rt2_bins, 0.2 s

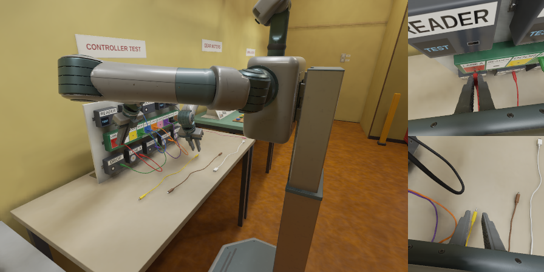R 479 -135 57, 6 -50 -87, -99 -14 1, 27. L 663 240 197, 50 0 -86, 0 -100 0, 10. Base. Camera -108 846 564, 45 -82 -35, -88 -48 1

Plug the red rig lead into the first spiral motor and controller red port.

0 128 128 128 128 128 128 201 132 128 128 128 128 128 254 128 128 128
